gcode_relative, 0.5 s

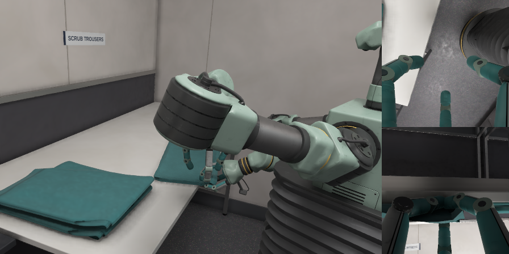R 468 106 800, 73 43 -54, -20 88 42, 1, tips 0 -7 140, 4 1 138, -13 5 142. L 346 274 951, 8 -9 -99, -28 -96 7, 72, tips 0 44 146, 38 -22 146, -38 -22 146. Base. Camera -71 840 1299, 62 -73 -31, -74 -67 8

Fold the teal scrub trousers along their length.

T1 G91 G1 X-0.1 Y-1.1 Z6.9 A0.0 B0.0 C0.0 S22.9
T1 M100 (thumb) 0.0 5.7 -2.4
T1 M100 (index) -3.5 -2.6 -3.5
T1 M100 (middle) 3.5 -1.7 -3.3
T2 G91 G1 X0.0 Y0.0 Z0.0 A0.0 B0.0 C0.0 S72.6
